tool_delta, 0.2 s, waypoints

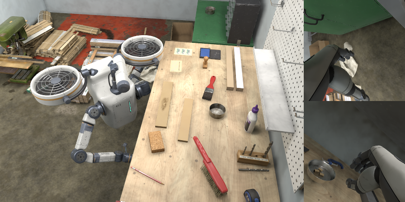R -59 1483 897, 64 76 -5, 76 -65 -4, 25, tips 15 27 124, 21 67 125, 4 67 125, -12 68 122, -28 70 109. L -43 1307 1704, -44 88 19, -84 -33 -43, 96, tips 15 12 123, 21 -106 124, 4 -106 125, -13 -107 122, -28 -104 102. Camera 1923, -2 71 71, 100 3 0

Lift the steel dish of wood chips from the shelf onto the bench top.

R520501545501497504501t500500500m500500500r500500500l500499500 L500500500
